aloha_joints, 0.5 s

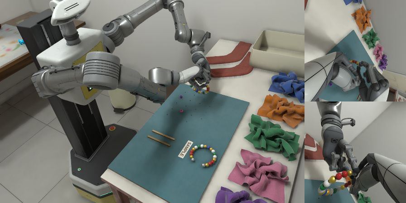R joints 114 34 -122 112 -8 -55 132, 650 129 121, 60 29 -74, 55 53 65, 0, tips 18 38 122, 19 60 123, 7 48 69, -11 46 61. L joints 92 82 -94 125 117 -17 115, 604 138 138, 1 -100 -7, -58 -6 81, 1, tips 17 -39 134, 17 -63 135, 7 -49 68, -11 -47 60. Torso joints 513. Camera 888 -717 786, -41 64 -65, 89 45 -11
[1.604, 1.439, -1.637, 2.186, 2.038, -0.297, 2.003, 0.01, 0.017, -0.039, 0.134, 0.017, -0.063, 0.135, 0.007, -0.049, 0.068, -0.011, -0.047, 0.060, 1.988, 0.592, -2.136, 1.961, -0.135, -0.958, 2.296, 0.00, 0.018, 0.038, 0.122, 0.019, 0.060, 0.123, 0.007, 0.048, 0.069, -0.011, 0.046, 0.061, 0.513]

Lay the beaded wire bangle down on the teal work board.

[1.605, 1.439, -1.637, 2.187, 2.038, -0.296, 2.004, 0.00, 0.024, -0.054, 0.129, 0.020, -0.046, 0.128, 0.007, -0.049, 0.068, -0.011, -0.047, 0.060, 1.988, 0.569, -2.121, 1.979, -0.048, -1.038, 2.312, 0.00, 0.019, 0.046, 0.119, 0.020, 0.054, 0.120, 0.007, 0.048, 0.069, -0.011, 0.045, 0.061, 0.512]
